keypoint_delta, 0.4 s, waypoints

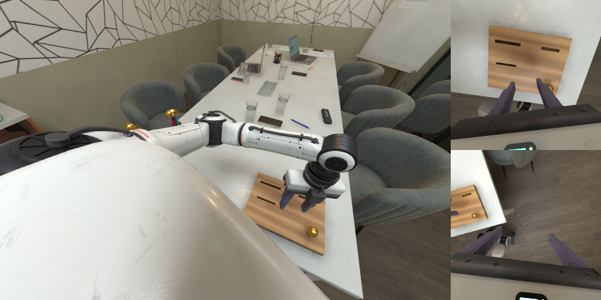R 524 254 -74, 0 100 0, 66 0 -75, 128. L 221 481 201, -1 100 0, 99 1 -14, 58. Base. Head 48 47. Camera 597, 0 73 68, 100 0 0

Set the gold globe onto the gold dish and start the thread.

R500500500500500500500500500 L565516441502500504501501495 B500500500
